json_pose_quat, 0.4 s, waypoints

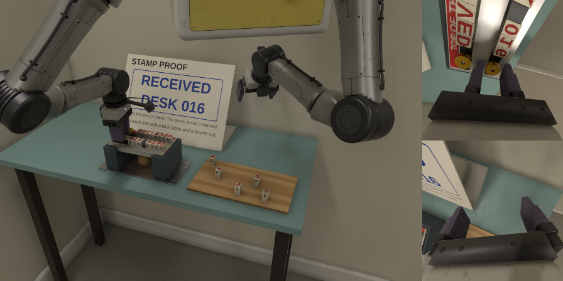R 261 -121 961, 57 0 -82, 0 -100 0, 94. L 235 315 875, 0 0 -100, -92 39 0, 32. Base. Camera -754 218 1422, 84 -16 -52, -19 -98 0
{"right": {"position": [0.261, -0.121, 0.961], "rotation": [0.000, 0.954, -0.002, 0.301], "gripper": 0.094}, "left": {"position": [0.235, 0.315, 0.875], "rotation": [0.001, 0.552, -0.834, 0.000], "gripper": 0.032}, "base": [0.000, 0.000, 0.000]}

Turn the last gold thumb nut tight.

{"right": {"position": [0.262, -0.120, 0.961], "rotation": [0.000, 0.954, -0.003, 0.299]}, "left": {"position": [0.235, 0.314, 0.866], "rotation": [0.000, 0.549, -0.836, 0.000], "gripper": 0.014}}
